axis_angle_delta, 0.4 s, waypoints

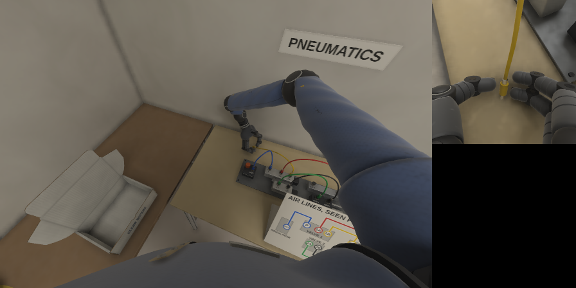R 785 -250 15, -31 -46 -83, -67 73 -15, 24, tips 0 -25 159, 15 23 160, -15 21 159. Base. Camera 134 -3 922, 60 1 -80, 2 -100 0

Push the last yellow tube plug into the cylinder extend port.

position: 0.0 0.0 -0.1; gripper: 1.0; thumb: 0.0 0.8 0.0; index: 0.0 -0.9 0.0; middle: 0.0 -0.6 0.1
base: 0.0 0.0 0.0
